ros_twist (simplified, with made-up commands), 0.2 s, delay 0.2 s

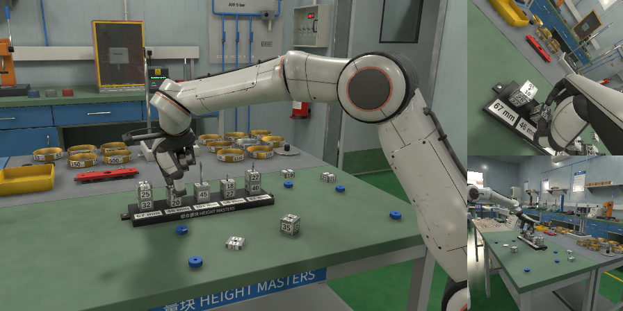R 691 313 833, 0 -19 -98, 100 2 0, 22, tips 25 35 155, 24 94 156, 9 64 90, -14 61 80, -31 59 73. Base. Camera -243 532 1219, 89 -36 -29, -38 -93 1

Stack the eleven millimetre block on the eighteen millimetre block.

twist: {linear: {x: -0.003, y: -0.004, z: 0.008}, angular: {x: 0.00, y: 0.00, z: 0.00}}
gripper: {position: 0.027}
thumb: {thumb_x: 0.000, thumb_y: 0.000, thumb_z: 0.000}
index: {index_x: 0.000, index_y: 0.000, index_z: 0.000}
middle: {middle_x: 0.000, middle_y: 0.007, middle_z: 0.020}
ring: {ring_x: 0.000, ring_y: -0.017, ring_z: 0.021}
little: {little_x: 0.000, little_y: 0.000, little_z: 0.000}
cmd_vel: {linear: {x: 0.000, y: 0.000}, angular: {z: 0.00}}
